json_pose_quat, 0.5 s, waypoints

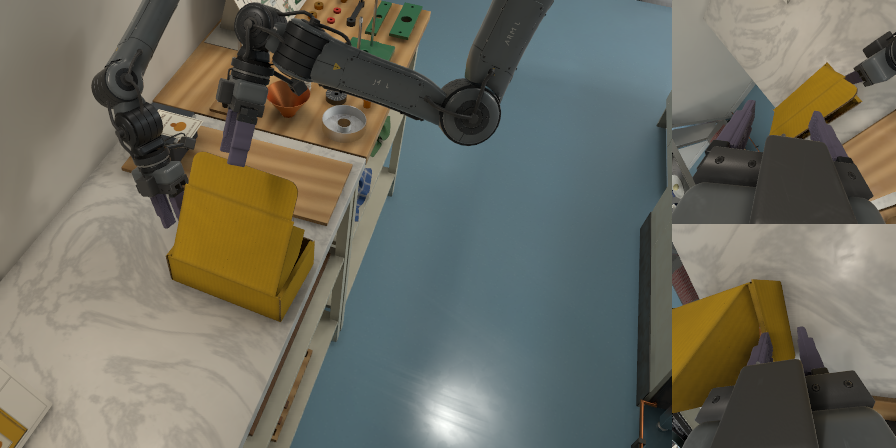R 505 -191 82, 13 43 -89, 18 -90 -41, 38. L 468 -53 323, 56 12 -82, -53 -70 -47, 79. Base. Camera 1053 523 1078, -56 -35 -75, -57 82 5
{"right": {"position": [0.505, -0.191, 0.082], "rotation": [0.216, -0.970, -0.072, -0.084], "gripper": 0.038}, "left": {"position": [0.468, -0.053, 0.323], "rotation": [0.167, -0.889, 0.347, -0.249], "gripper": 0.079}, "base": [0.000, 0.000, 0.000]}

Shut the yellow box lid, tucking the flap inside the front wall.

{"right": {"position": [0.492, -0.194, 0.067], "rotation": [0.198, -0.974, -0.078, -0.075], "gripper": 0.036}, "left": {"position": [0.463, -0.054, 0.297], "rotation": [0.167, -0.888, 0.347, -0.251], "gripper": 0.092}}
